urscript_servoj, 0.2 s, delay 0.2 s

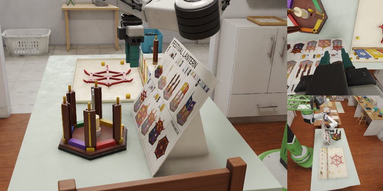R joints -64 71 99 128 -71 -96 -74, 628 -11 203, -1 1 -100, 16 -99 -1, 39. Torso joints 513. Base. Camera 768 1096 557, -15 -91 -39, -99 15 2
servoj([-1.1168, 1.2456, 1.7197, 2.2397, -1.2308, -1.6680, -1.2923])
rq_move(148)
set_torso([0.513])
set_base([0.000, 0.000, 0.0000])

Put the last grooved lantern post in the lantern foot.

servoj([-0.7957, 1.1932, 1.7100, 2.2734, -1.2016, -1.7106, -1.3384])
set_torso([0.512])
set_base([0.000, 0.000, -0.0001])
